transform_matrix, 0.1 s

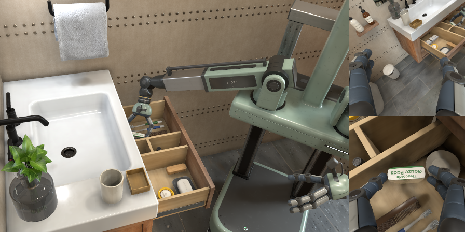R 249 -675 684, 63 15 -76, 24 -97 0, 79, tips 0 -48 145, 12 49 147, -12 49 147. L 568 0 1083, 26 -84 -48, -94 -11 -31, 126, tips 0 75 145, 12 -74 147, -12 -74 147. Camera 1280 -129 1879, -69 -25 -67, -42 90 10
right matrix: 0.743 0.238 0.626 0.249 0.183 -0.971 0.153 -0.675 0.644 0.001 -0.765 0.684; gripper: 0.079; thumb: 0.000 -0.048 0.145; index: 0.012 0.049 0.147; middle: -0.012 0.049 0.147
left matrix: -0.207 -0.944 0.255 0.568 -0.535 -0.109 -0.838 0.000 0.819 -0.310 -0.482 1.083; gripper: 0.126; thumb: 0.000 0.075 0.145; index: 0.012 -0.074 0.147; middle: -0.012 -0.074 0.147

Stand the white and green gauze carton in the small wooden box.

right matrix: 0.743 0.237 0.625 0.254 0.183 -0.971 0.151 -0.673 0.643 0.002 -0.766 0.672; gripper: 0.075; thumb: 0.000 -0.049 0.145; index: 0.012 0.047 0.147; middle: -0.012 0.047 0.147
left matrix: -0.207 -0.944 0.255 0.568 -0.534 -0.109 -0.838 0.000 0.820 -0.310 -0.482 1.083
